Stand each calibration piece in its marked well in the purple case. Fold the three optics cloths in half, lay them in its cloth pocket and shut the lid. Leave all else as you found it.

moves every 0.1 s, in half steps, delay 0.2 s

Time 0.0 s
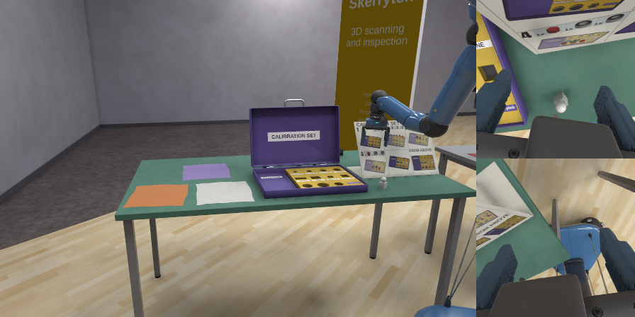C517 R785565682500600500597500477094e798531607 L666607659500600500597500477094e695568587

hold
R504508495 L508500497500494500500
R512524489 L521500495500486500500
R520542480 L531502492500478500500
R526554474 L540502491500470500500
R531556471 L546502489500468500500
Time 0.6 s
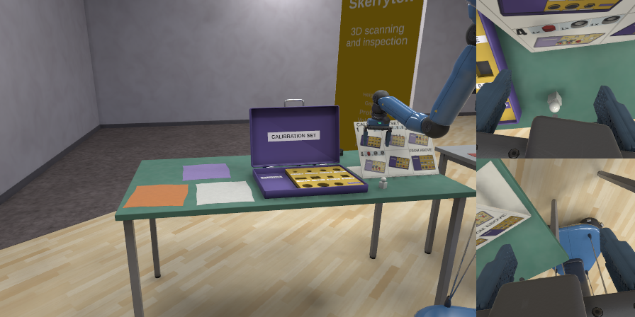C517 R786569680500600500597500477094e799533605 L669607658500600500599500485094e696568586

R532556470 L548504488500466500500
R531554468 L547502491500466500500
R532550465 L547502491500466500500
R532544462 L545504490500466500500
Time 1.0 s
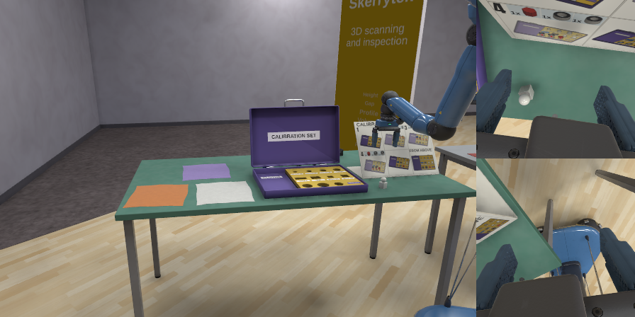C517 R793582674500600500597500477094e803543598 L680608656500600500599500510094e700570582

R534542458 L546504489500466497500
R536538457 L546502489500466497500
R538534453 L546504489500468500500
R538530451 L546504489500468500500
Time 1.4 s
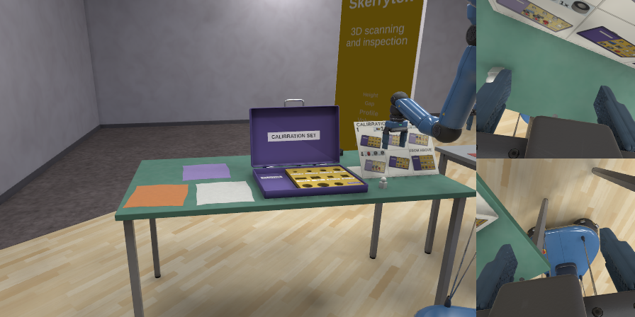C517 R800592665500600500597500477094e807553589 L690609654500600500593500536094e703571578

R539526448 L546502489500466500500
R541524447 L546502489500466500500
R541524444 L546504489500466500500
R541522444 L547504491499466498500
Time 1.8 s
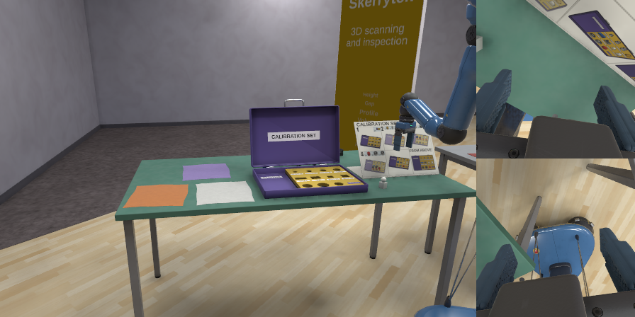C517 R809598654500600500597500477094e811561578 L700610651499600500581500559094e706572575

R539522445 L546502489500466497500
R539522445 L546502489502466499500
R542522445 L546504489500466500500
R542522445 L546504489500466500500
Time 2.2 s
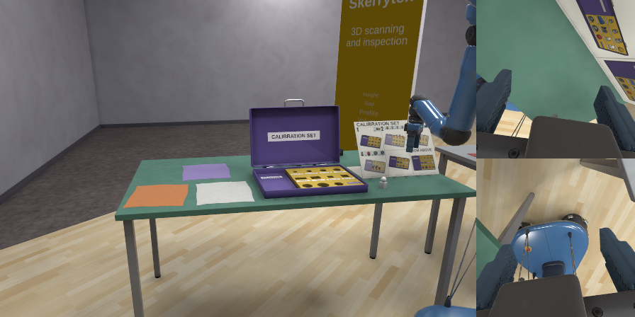C517 R818603641500600500597500477094e814567566 L711610649500600500562500578094e708573572

R539522445 L546504489500468500500
R538522446 L545502490500468500500
R537520449 L541502493499470498500
R531516458 L534502493500476497500
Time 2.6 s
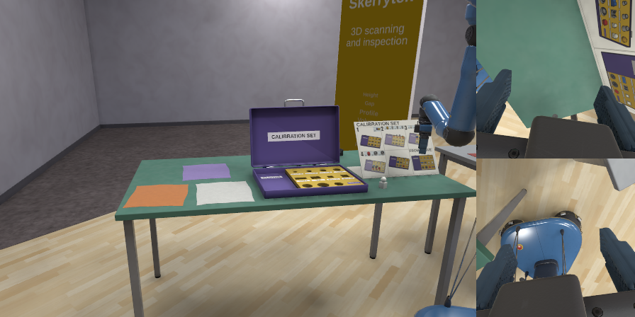C517 R827608629500600500597500477094e816571554 L721611646499600500540500591094e709573570

R522512469 L525502494502482499500
R513508481 L517502496500488500500
hold
hold
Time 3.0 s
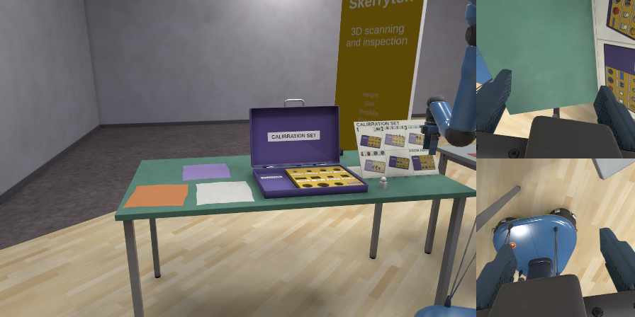C517 R833612620500600500597500477094e816573545 L728612645500600500524500597094e711573569

hold
B500502501
B499507505
B498515509
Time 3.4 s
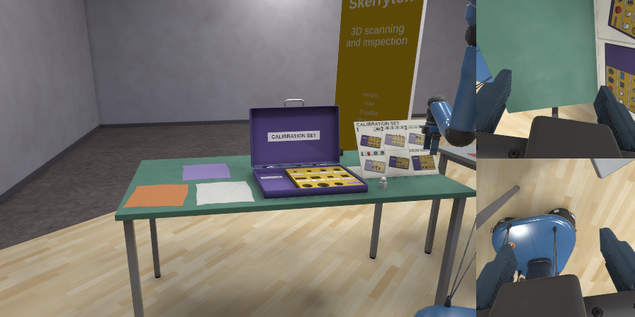C517 R833612620500600500597500477094e816573545 L728612645500600500523500597094e711573569

B496523513
B495529518
B494535522
B493541525
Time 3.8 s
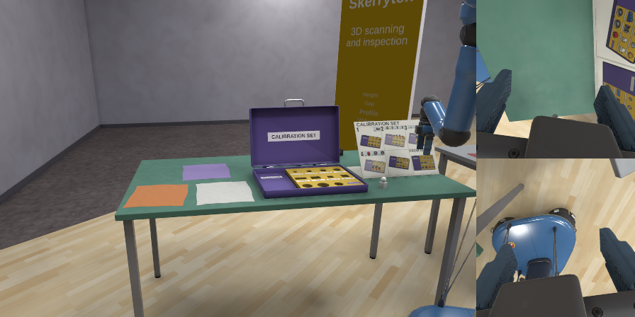C517 R823612623500600500598500480094e809573547 L717612644499600500520500598094e703573569

B492545527
B492548530
B491551532
B491553533
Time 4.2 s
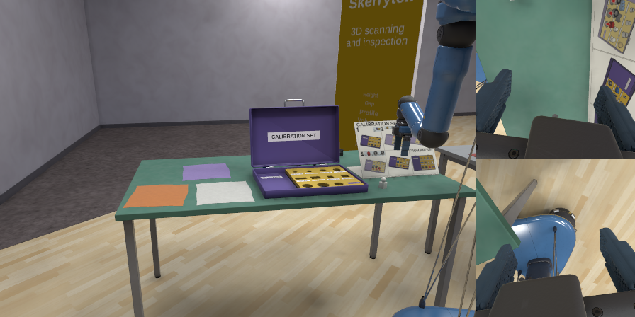C517 R795612629500600500599500488094e789573552 L688612642500600500512500599094e682573565

B491553533
B491553532
B490552531
B491548530
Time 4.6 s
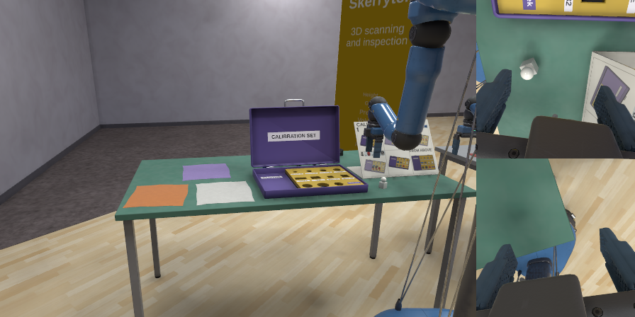C517 R760612634500600500600500499094e762573556 L652612635500600500502500600094e655573559

B492544528
B493541525
B494535522
B496529518
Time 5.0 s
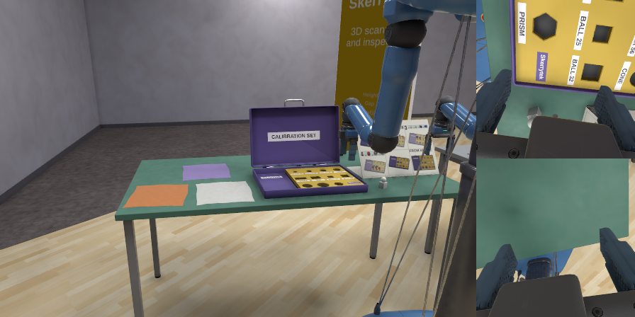C517 R728612634500600500600500508094e737573557 L621612626500600500493500600094e630573550

B497523514
B498516510
B499508505
B500504501
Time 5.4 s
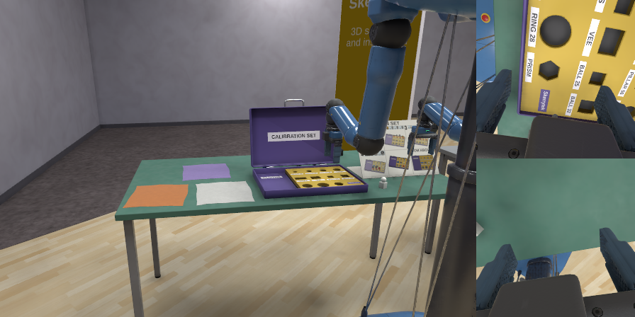C517 R710612633500600500599500513094e721573557 L603612620500600500487500599094e614573543

B500506500
B500513500
B500521500
B500529500
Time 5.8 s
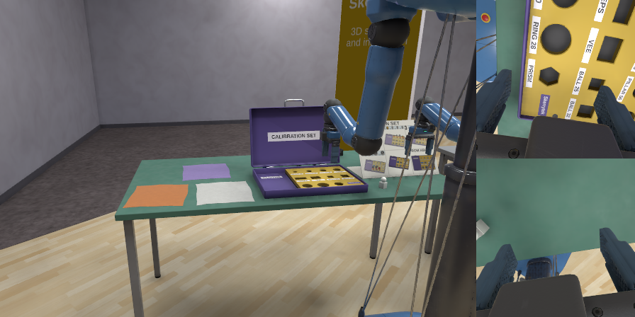C517 R708612633500600500599500513094e718573557 L601612619500600500487500599094e611573542

B500536500
B501541499
B501545499
B501549500
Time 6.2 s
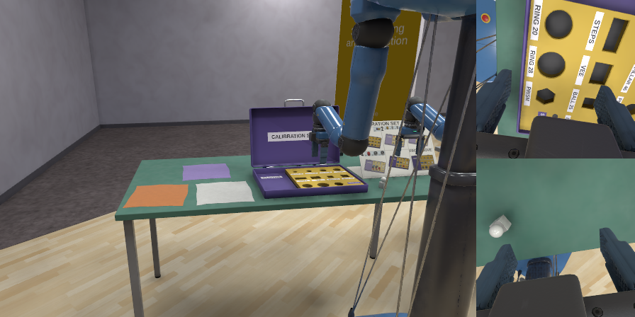C517 R693612631500600500599500513094e706573555 L586612617500600500487500599094e599573541

B501553500
B501556499
B500558499
B500559500
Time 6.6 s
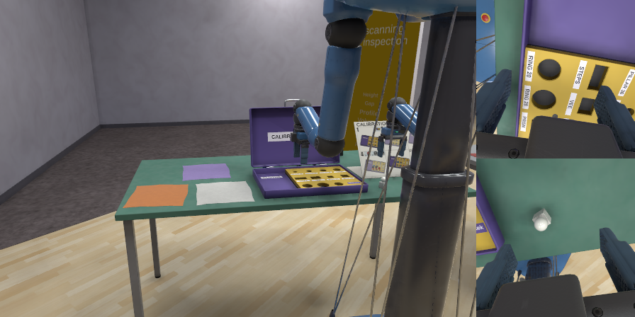C517 R672612629500600500599500513094e684573553 L565612615500600500487500599094e577573538

B501559500
B501558500
B501556500
B501553499
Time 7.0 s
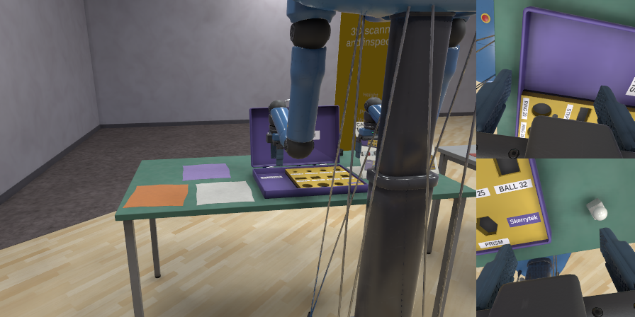C517 R645612625500600500599500513094e658573549 L538612611500600500487500599094e551573535

B500550499
B500545500
B500540500
B501534500
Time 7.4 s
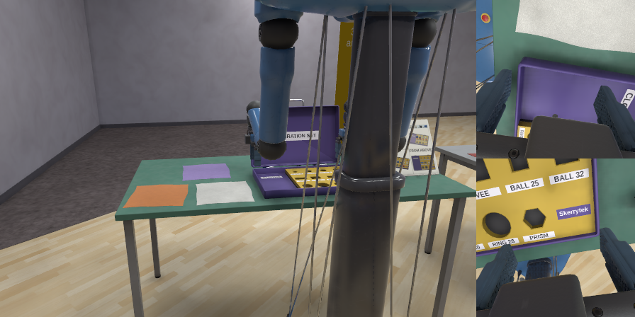C517 R622612623500600500599500513094e635573546 L515612609500600500487500599094e528573533

B500528500
B500521500
B500514500
hold
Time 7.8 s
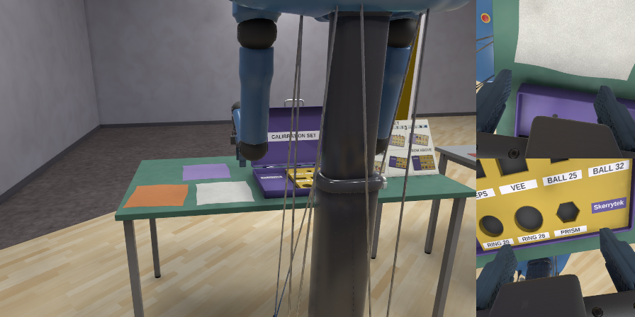C517 R607612621500600500599500513094e619573544 L500612607500600500487500599094e512573531

hold
hold
hold
hold
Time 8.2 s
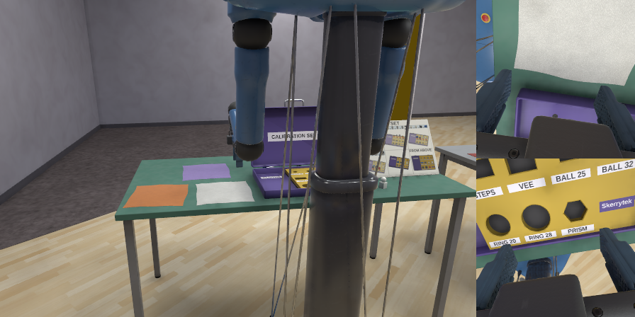C517 R605612621500600500599500513094e615573544 L498612607500600500487500599094e509573530

hold
hold
hold
hold
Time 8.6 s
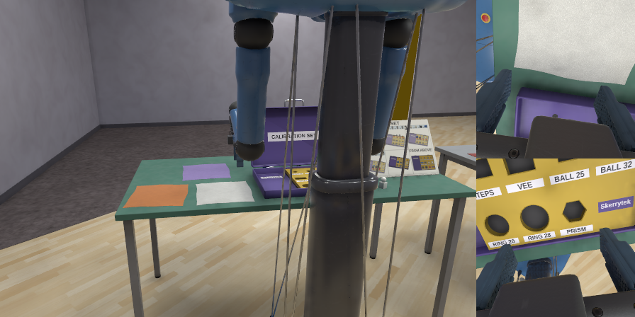C517 R606612621500600500599500513094e616573544 L499612607500600500487500599094e509573530

hold
B500502500
B500506500
B500511500
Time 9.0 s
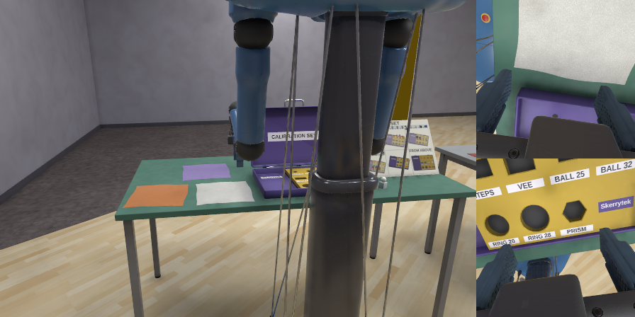C517 R606612621500600500599500513094e615573544 L499612607500600500487500599094e509573530

B500516500
B500522500
B500527501
B500531501
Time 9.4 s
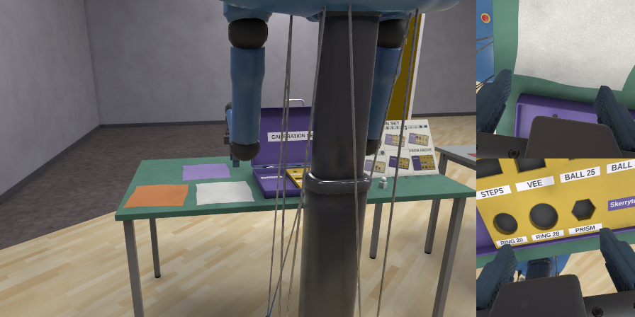C517 R600612620500600500599500513094e611573543 L493612606500600500487500599094e504573530

B499535500
B499540500
B500544500
B500547500
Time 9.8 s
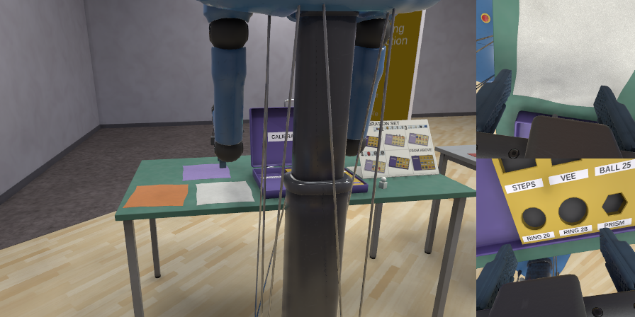C517 R585612618500600500599500513094e597573542 L478612604500600500487500599094e491573528

B500551501
B500554501
B500556500
B499557500
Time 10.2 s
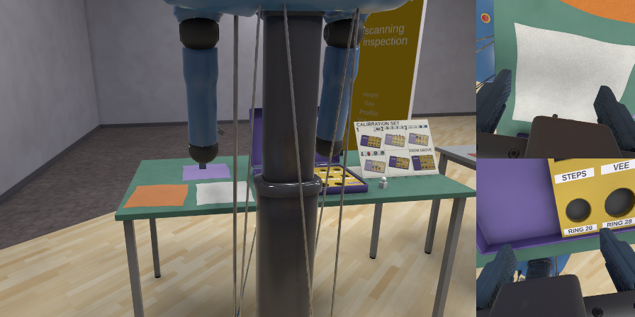C517 R564612615500600500599500513094e577573539 L457612601500600500487500599094e470573525

B499559501
B499561501
B500562500
B500561500
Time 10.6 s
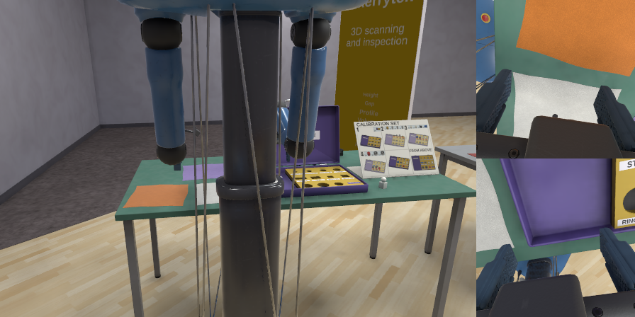C517 R538612612500600500599500513094e551573535 L431612597500600500487500599094e444573521

B500561501
B499560501
B499559501
B500558500
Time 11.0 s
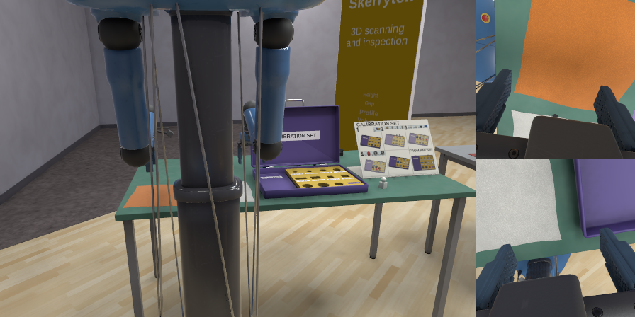C517 R510612608500600500599500513094e524573532 L403612593500600500487500599094e417573517

B500556500
B499553501
B499550501
B500547500
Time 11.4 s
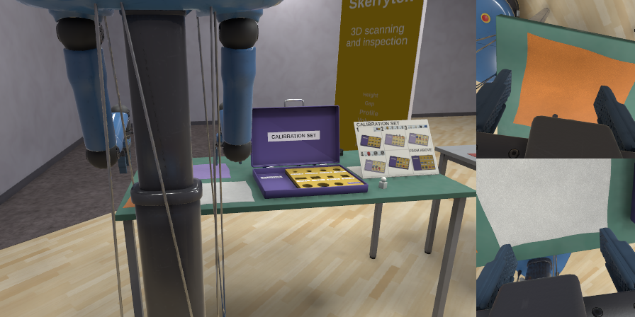C517 R484612604500600500599500514094e498573528 L377612589500600500487500599094e391573513

B500543500
B500539501
B500536501
B500531500
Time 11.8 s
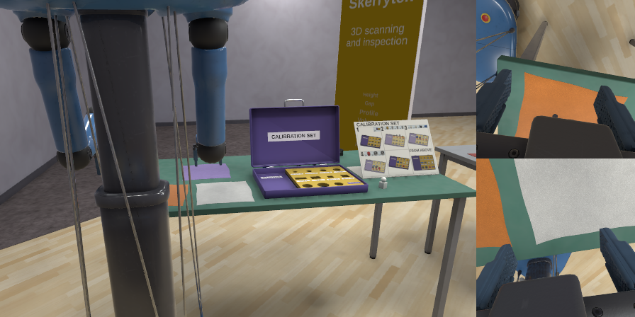C517 R464612601500600500599500514094e477573525 L357612586500600500486500599094e370573510

B500526500
B500521500
B500516500
B500511500
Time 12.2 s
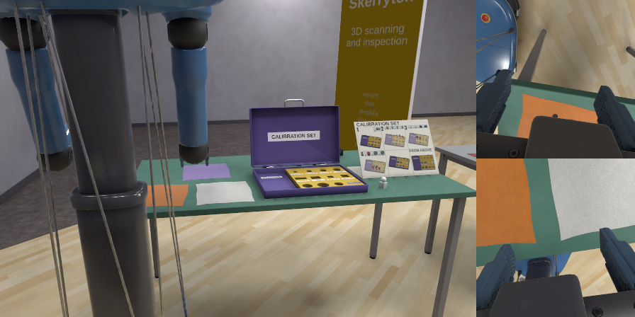C517 R450612600500600500599500514094e463573523 L344612585500600500486500599094e356573508

B500506500
hold
hold
hold
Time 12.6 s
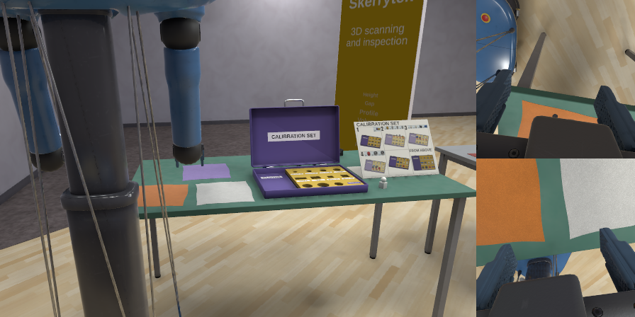C517 R447612599500600500599500514094e458573522 L340612584500600500486500599094e351573507

B500502498
B500505496
B500509493
B501512490
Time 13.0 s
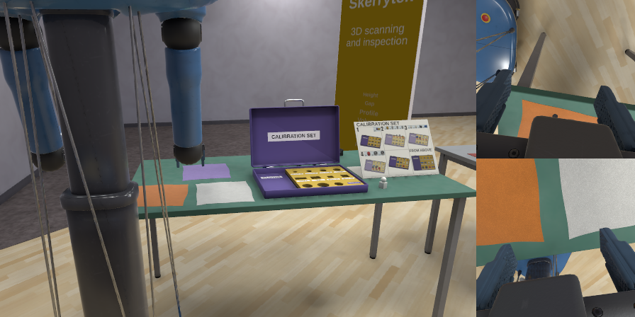C517 R447612599500600500599500513094e457573522 L340612584500600500487500599094e351573508

B501516487
B501519485
B501522482
B501525479
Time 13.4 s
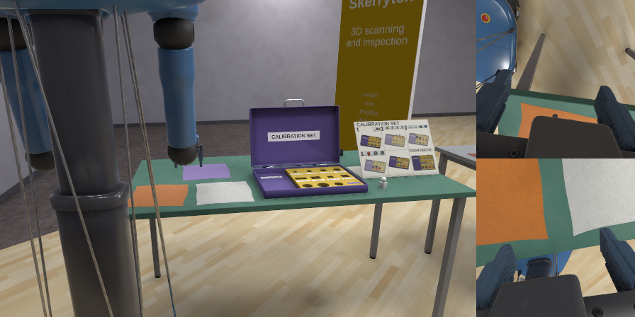C517 R445612597500600500599500510094e454573520 L338612586500600500490500600094e346573509

B502529475
B502532473
B502535471
B502538469
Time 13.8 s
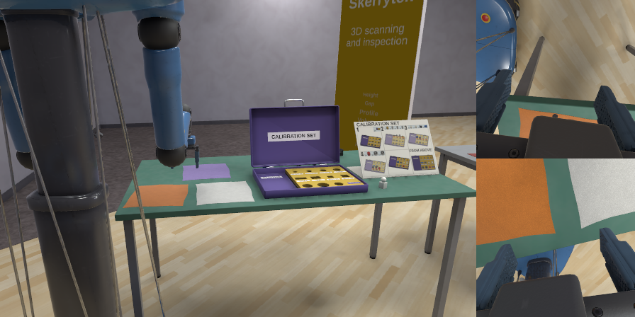C517 R441612593500600500600500503094e445573516 L334612590500600500497500600094e337573512

B503541466
B503543464
B503545462
B504548460
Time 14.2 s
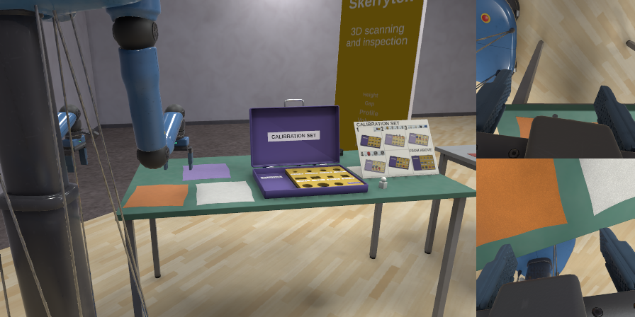C517 R435612588500600500600500493094e431573512 L327612596500600500507500600094e324573518

B504550457
B504553455
B504555455
B505556453
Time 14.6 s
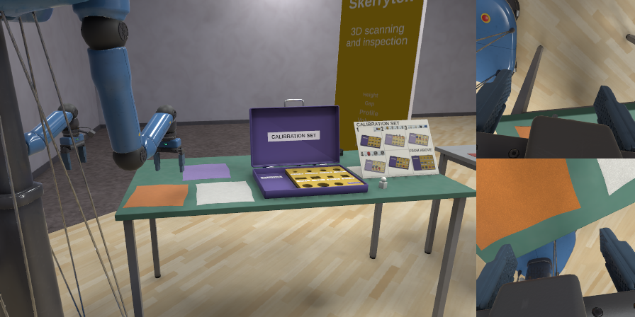C517 R427612583500600500598500480094e414573508 L321612605500600500520500598094e308573527

B505558451
B505559450
B505560450
B505562448
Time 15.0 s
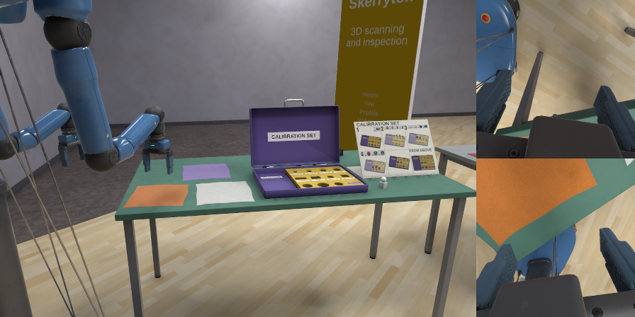C517 R416612579500600500594500466094e393573506 L315612616500600500534500594094e291573541

B505563447
B505563447
B506565446
B506565446
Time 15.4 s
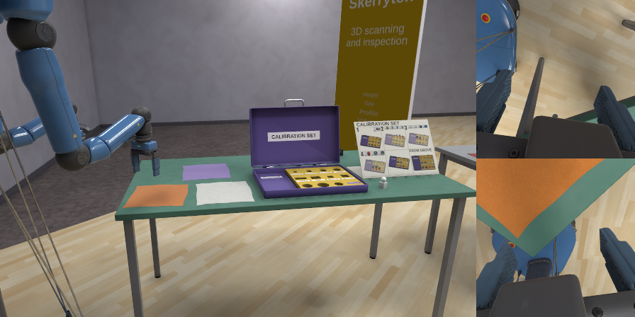C517 R404612576500600500587500451094e369573508 L310612628500600500549500587094e274573559

B506564446
B505565445
B505565446
B505564447
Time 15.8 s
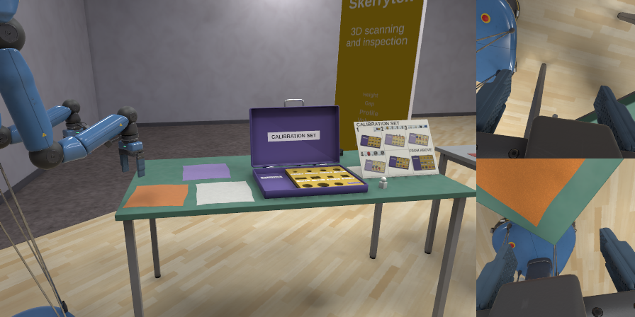C517 R391612575500600500578500437094e346573514 L308612643500600500563500578094e261573580

B506564446
B505563447
B505562448
B505561449
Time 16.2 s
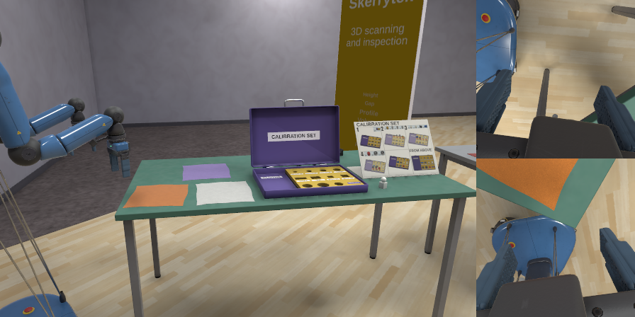C517 R378612576500600500566500425094e323573523 L307612657500600500575500566094e250573603

B505559450
B505558451
B505556453
B504554455
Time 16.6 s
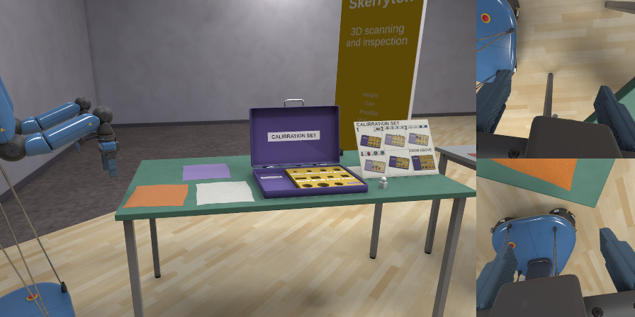C517 R367612579500600500553500415094e304573536 L309612670500600500585500553094e244573626

B504553456
B504551457
B503548459
B503546462
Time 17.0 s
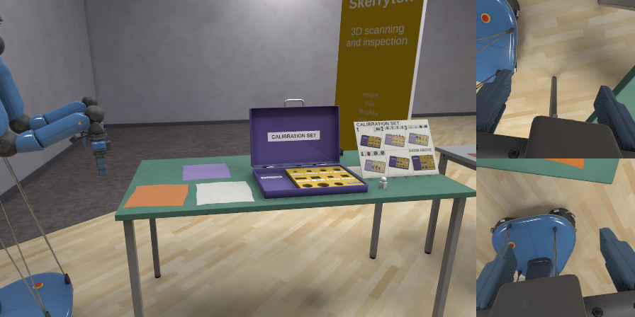C517 R357612583500600500541500409094e288573550 L313612681500600500591500541094e242573647

B503543464
B503540466
B502538468
B502535471
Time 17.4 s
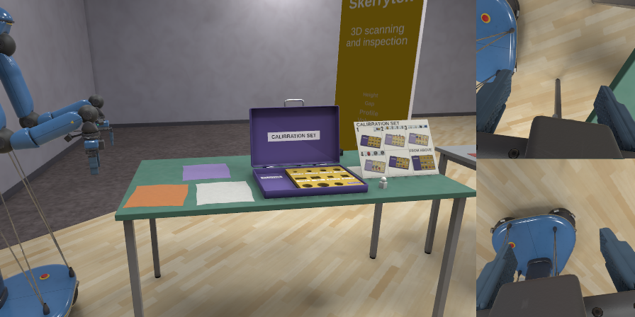C517 R349612587500600500530500405094e277573563 L317612690500600500595500530094e243573665

B502532473
B502529476
B501526479
B501522481
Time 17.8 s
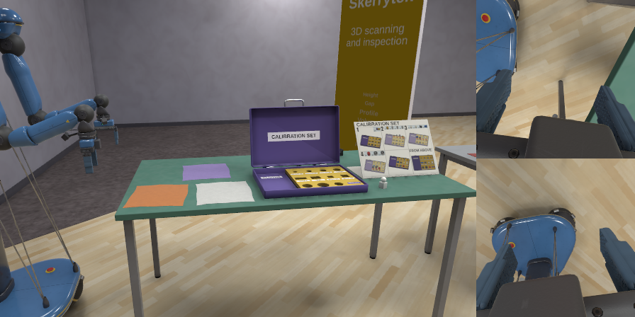C517 R344612591500600500521500402094e269573574 L321612697500600500598500521094e245573679

B501519484
B501516487
B501512490
B500508493
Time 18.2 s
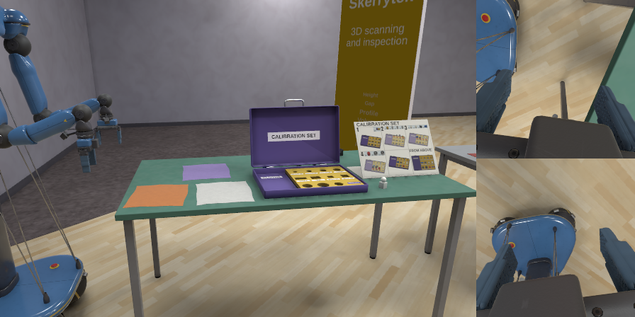C517 R341612594500600500516500401094e265573581 L324612701500600500599500516094e247573687

B500505496
hold
hold
hold
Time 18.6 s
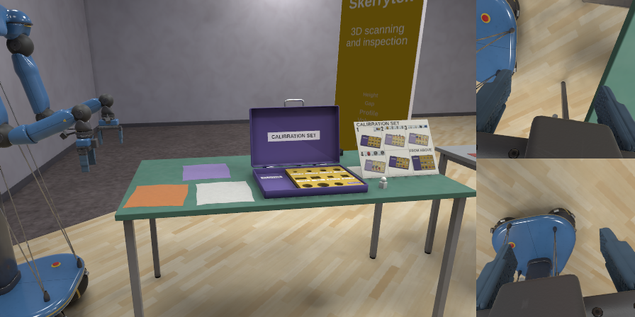C517 R340612595500600500514500401094e263573584 L325612702500600500599500514094e248573691

B500501499
B500504497
B500507495
B500510492
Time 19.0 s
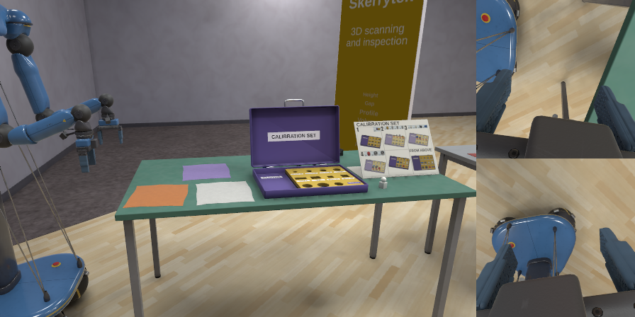C517 R340612595500600500514500401094e263573584 L325612702500600500599500514094e248573691

B500513489
B500516487
B500519484
B500522481
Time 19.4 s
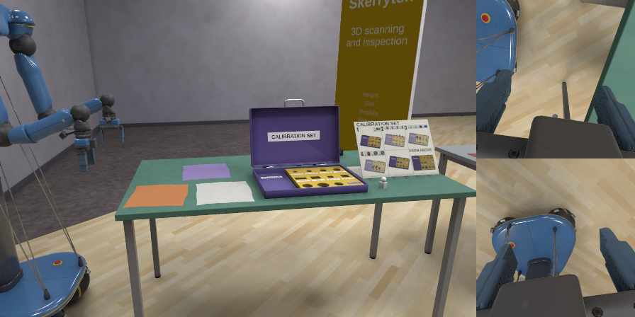C517 R338612597500600500511500401094e261573587 L326612704500600500599500511094e249573695

B499525479
B499528477
B500532475
B501535472
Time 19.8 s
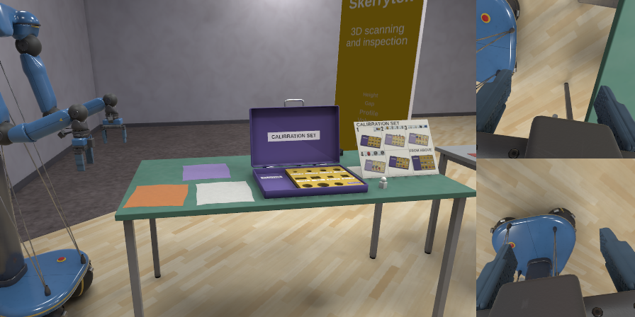C517 R334612600500600500505500400094e257573595 L329612707500600500600500505094e251573702

B500537469
B500539468
B500541466
B501544464
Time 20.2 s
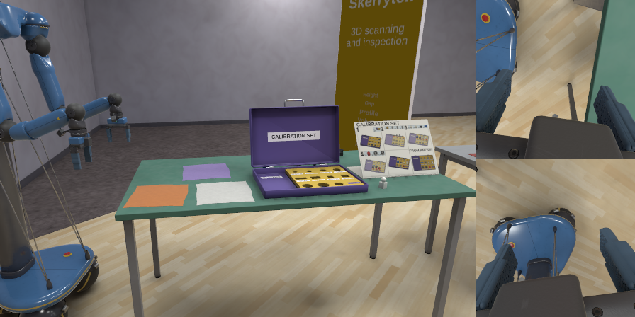C517 R329612606500600500496500400094e252573607 L333612713500600500600500496094e255573715

B501546461
B501548460
B500551458
B500553457
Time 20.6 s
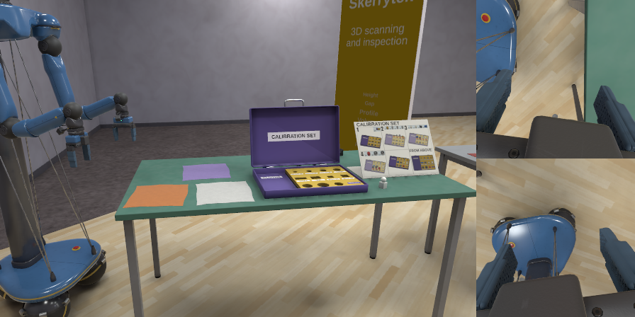C517 R322612613500600500484500401094e247573623 L339612719500600500599500484094e262573730

B501554455
B501555454
B501557453
B501559452
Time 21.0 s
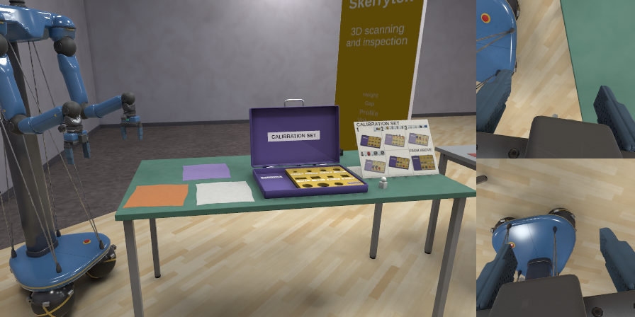C517 R316612623500600500471500404094e243573643 L348612727500600500596500471094e272573747

B502560450
B502560450
B501561450
B501562449
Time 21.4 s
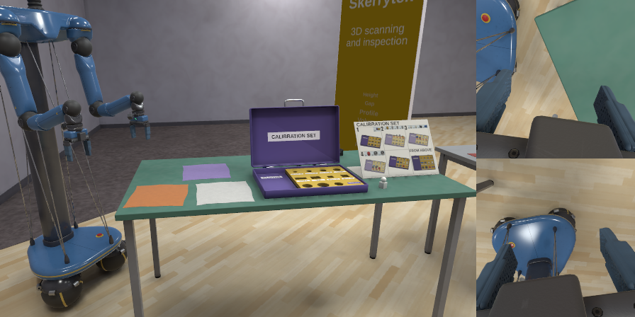C517 R312612635500600500457500410094e242573665 L358612732500600500590500457094e286573764

B501563448
B501563448
B502563448
B502563448
